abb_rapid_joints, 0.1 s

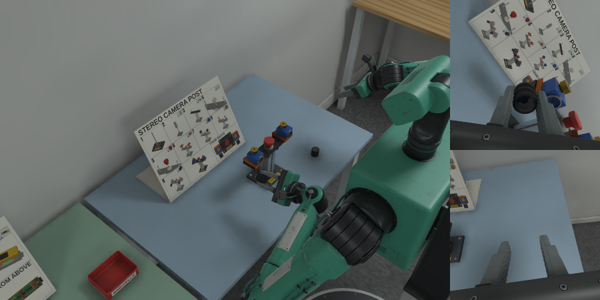R joints 75 101 -92 134 44 -37 -129, 477 -452 258, 74 7 -67, 8 -100 -1, 40. L joints 22 21 -73 122 -46 -86 -62, 488 20 166, 97 1 -24, 18 -69 70, 29. Torso joints 718. Base. Camera -154 943 1444, 46 -53 -71, -75 -66 0
T_ROB_R: MoveAbsJ [75.1,101.4,-92.5,134.0,43.5,-37.0,-129.0], vmax, fine, tool0;
T_ROB_R: g_MoveTo 40.0;
T_ROB_L: MoveAbsJ [21.9,20.7,-73.0,122.0,-46.3,-85.8,-62.1], vmax, fine, tool0;
T_ROB_L: g_MoveTo 29.1;
Set_torso [718.2];
Set_base [0.0,0.0,0.0];

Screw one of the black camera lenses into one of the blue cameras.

T_ROB_L: MoveAbsJ [23.2,16.8,-76.6,116.1,-55.3,-84.8,-61.6], vmax, fine, tool0;
T_ROB_L: g_MoveTo 0.3;
